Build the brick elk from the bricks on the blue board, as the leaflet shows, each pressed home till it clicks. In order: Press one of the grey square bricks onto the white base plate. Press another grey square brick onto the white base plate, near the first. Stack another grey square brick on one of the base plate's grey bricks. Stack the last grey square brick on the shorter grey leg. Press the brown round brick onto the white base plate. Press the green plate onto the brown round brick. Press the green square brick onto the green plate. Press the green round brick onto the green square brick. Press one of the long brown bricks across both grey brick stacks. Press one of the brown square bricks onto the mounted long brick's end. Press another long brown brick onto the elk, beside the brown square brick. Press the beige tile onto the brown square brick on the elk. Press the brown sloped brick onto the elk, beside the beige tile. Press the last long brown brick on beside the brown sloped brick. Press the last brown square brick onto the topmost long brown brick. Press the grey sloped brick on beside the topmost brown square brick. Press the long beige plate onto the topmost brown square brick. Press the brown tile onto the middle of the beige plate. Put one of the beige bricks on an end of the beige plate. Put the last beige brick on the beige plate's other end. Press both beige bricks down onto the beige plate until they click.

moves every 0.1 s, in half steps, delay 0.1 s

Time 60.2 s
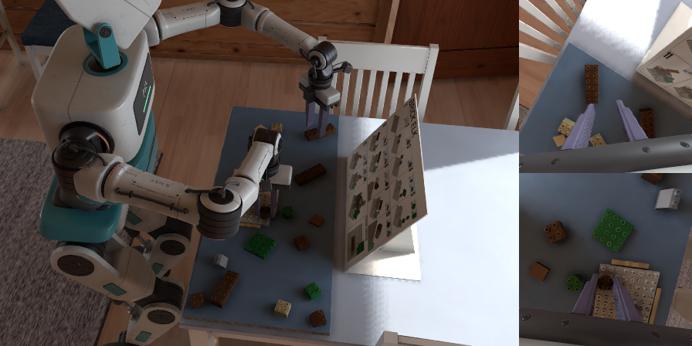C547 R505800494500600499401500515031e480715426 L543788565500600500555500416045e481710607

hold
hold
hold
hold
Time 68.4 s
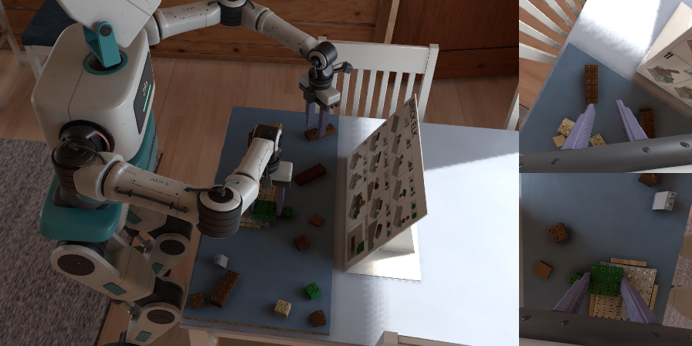C547 R505797494500600500401500515063e480713425 L543788565500600500555500416045e481709607

hold
hold
hold
hold
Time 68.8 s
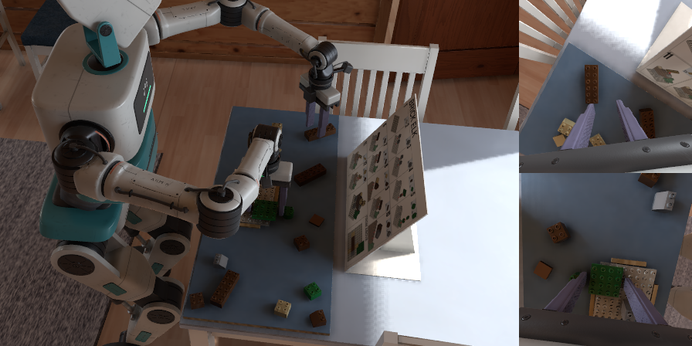C547 R505797494500600500401500515078e480713425 L543788565500600500555500416045e481709607

hold
R501486498
R502472496
R506466485500494500500
R513472468500488500468
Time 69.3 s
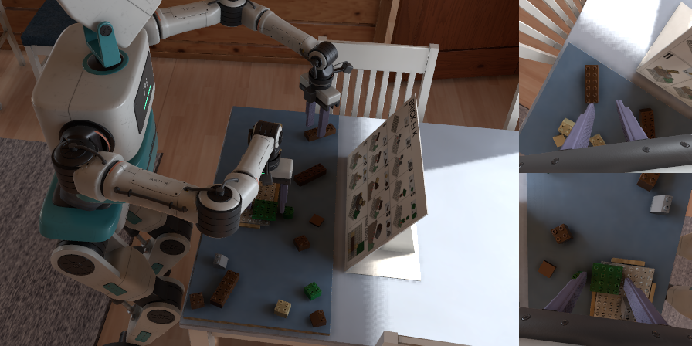C547 R505793494500600500401500515078e480711425 L543788565500600500555500416045e481709607

R525482445500482500500
R535492428499478502500
R540500415499474502500
R541502411500470500500
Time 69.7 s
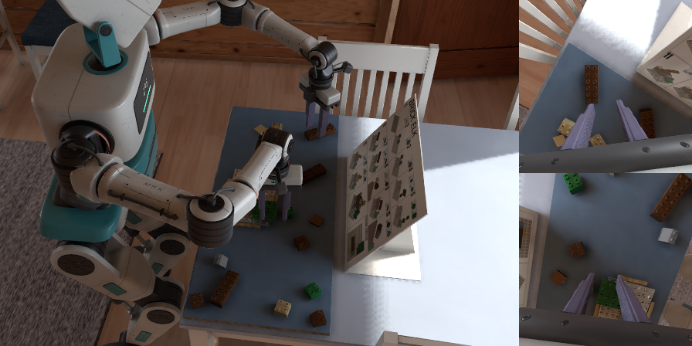C547 R511789481500600500400500500046e477709417 L543788565500600500555500416045e481709607

R541502408500470500500
R542502409500470500500
R542502409498470499500
R542502409498470499500
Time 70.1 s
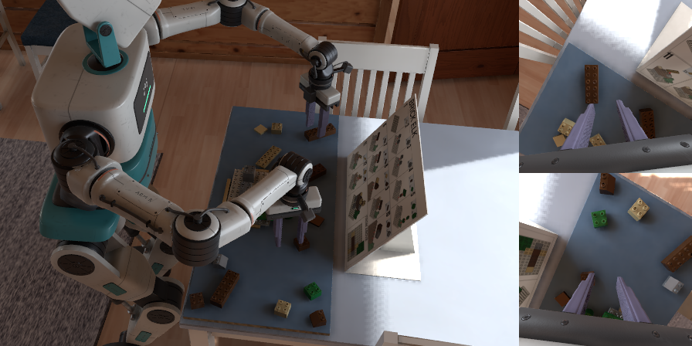C547 R520790461500600500403500478046e471710407 L543788565500600500555500416045e481709607

R541502408498470499500
R539502412500470500500
R535504423500474500500
R529508438498478499500
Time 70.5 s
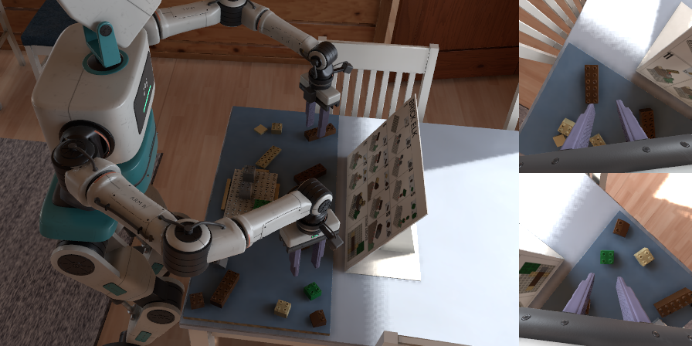C547 R529790441499600501410500457046e467710402 L543788565500600500555500416045e481709607

R519518460498486499500
R511526479498492499500
R505522491
R502514496
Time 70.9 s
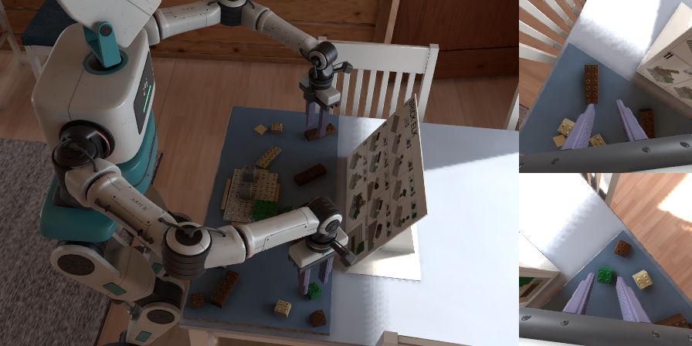C547 R533795434500600500414500448046e467713402 L543788565500600500555500416045e481709607

R500508500
hold
hold
hold
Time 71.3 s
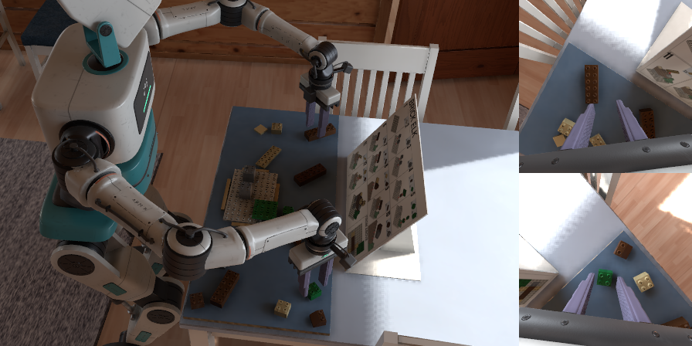C547 R533796434500600499414500448046e467713402 L543788565500600500555500416045e481709607

R502502501
R501506503500502500500
R500510504
R501510503
R502510501
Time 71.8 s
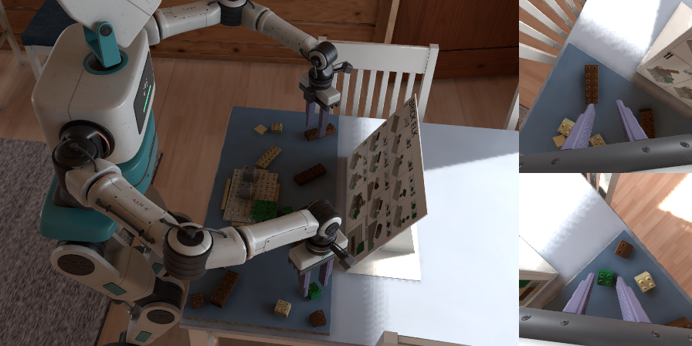C547 R533797434500600499414499449046e467714402 L543788565500600500555500416045e481709607

R500510500
R500512500
R500512500
R498510499
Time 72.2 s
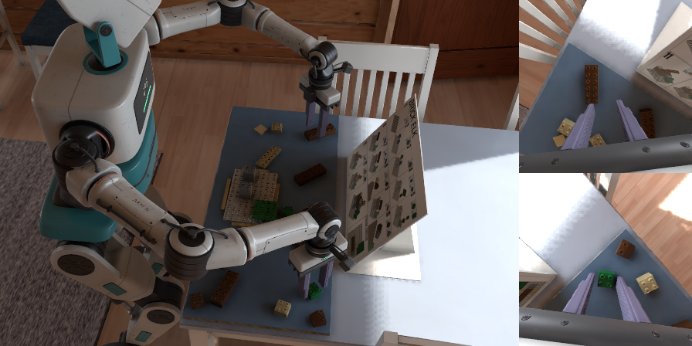C547 R533799434500600499414500449046e467715403 L543788565500600500555500416045e481709607

R498506499
R500504500
R500504500
R500504500500500500460
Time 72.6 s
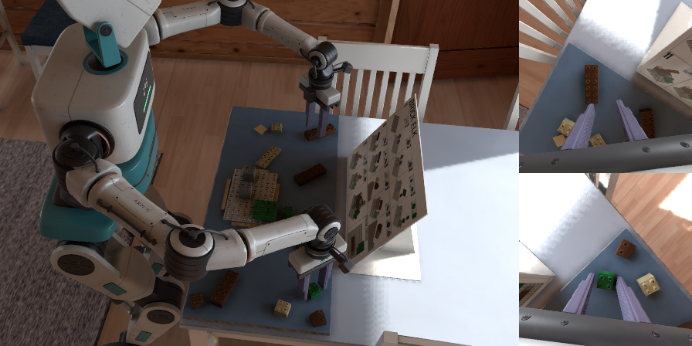C547 R533801434500600499414499449046e467716403 L543788565500600500555500416045e481709607

R500502500500500500460
R502500501501500498460
hold
hold
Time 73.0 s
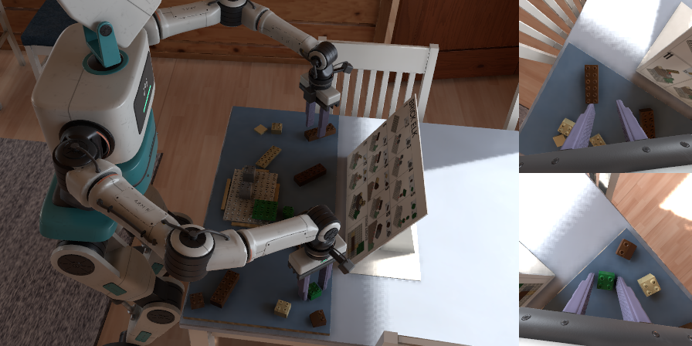C547 R533801434500600500414500449041e467716403 L543788565500600500555500416045e481709607

R500500500500500500469
hold
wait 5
R499484502
R496468507500502500500
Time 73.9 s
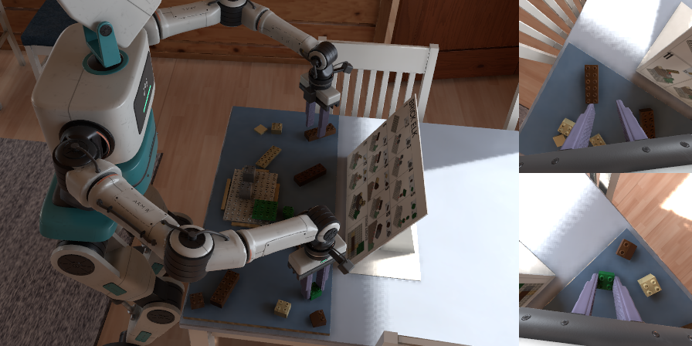C547 R533801434500600500414500449031e467715403 L543788565500600500555500416045e481709607

R487462527500510500500
R476468548501516503500e504478502
R467474573501522503500
R459482589500528500500
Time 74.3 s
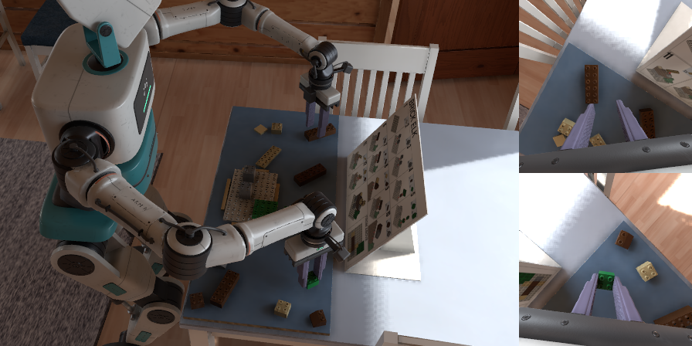C547 R529794442500600500410500457031e467711403 L543788565500600500555500416045e481710607

R454484598500532500500
R453484600502534501500
R455484600502534501500
R455484600502532501500
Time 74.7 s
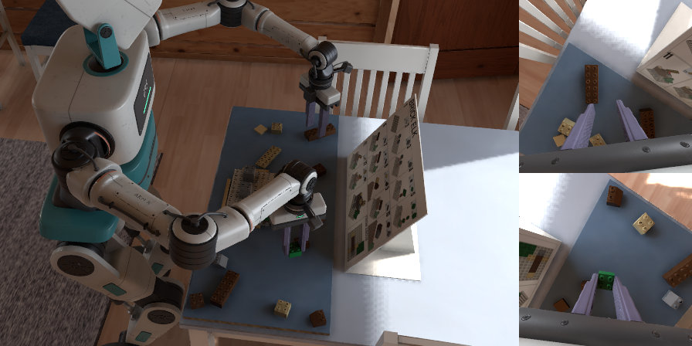C547 R521791461500600500403500477031e470710406 L543788565500600500555500416045e481710607

R453484600502532501500
R455484596500532500500e529484552
R459488587500528500500
R464494574501524503500
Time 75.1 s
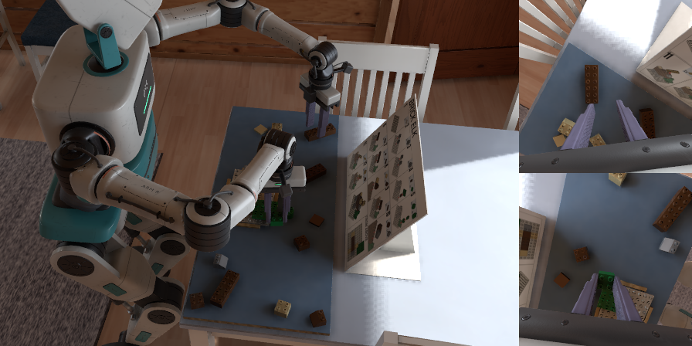C547 R509787485501600499400501503031e478707419 L543788565500600500555500416045e481710607

R477506551502518501500
R486520529502510501500
R495522513502504501500
R500516504
